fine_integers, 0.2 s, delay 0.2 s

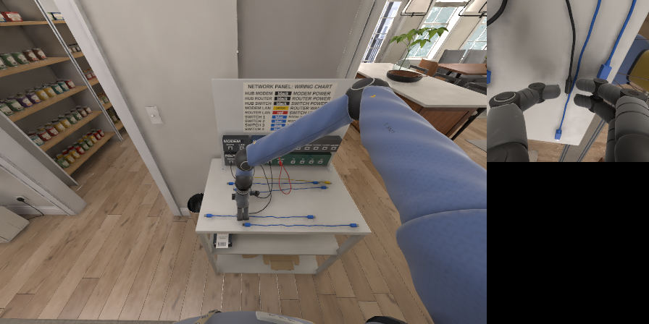R 603 13 31, -2 7 -100, -99 -16 1, 22, tips 0 -23 159, 15 22 160, -15 21 160. Base. Head 0 42. Camera 142 -4 811, 74 0 -67, 0 -100 0
60343,1328,3060,-23571,20098,941,2239,0,-2335,15867,1517,2171,15997,-1517,2137,16034,0,0,0,3,7339

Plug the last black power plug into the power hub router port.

60947,1226,956,-23660,19989,932,2269,0,-2338,15793,1517,2212,15977,-1517,2166,16048,-4,-7,-3,21,7326
